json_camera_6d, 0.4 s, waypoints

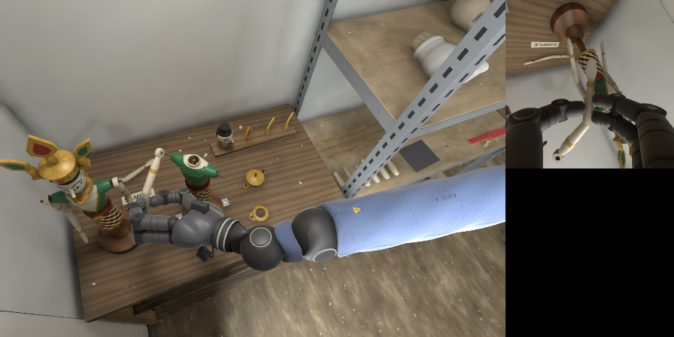R -221 73 592, -90 -23 36, -42 38 -82, 9, tips 0 -18 158, 15 13 159, -15 13 160. Base. Camera 801, 9 -49 -87
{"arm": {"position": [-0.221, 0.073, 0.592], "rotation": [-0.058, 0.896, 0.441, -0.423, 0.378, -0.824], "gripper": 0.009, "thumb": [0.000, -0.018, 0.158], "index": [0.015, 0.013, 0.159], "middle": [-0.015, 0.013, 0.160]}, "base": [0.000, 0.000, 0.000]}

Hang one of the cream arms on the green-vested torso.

{"arm": {"position": [-0.252, 0.056, 0.604], "rotation": [-0.288, 0.916, 0.279, -0.274, 0.200, -0.941], "gripper": 0.000, "thumb": [0.000, -0.015, 0.156], "index": [0.015, 0.010, 0.158], "middle": [-0.015, 0.010, 0.158]}, "base": [0.000, 0.000, -0.001]}
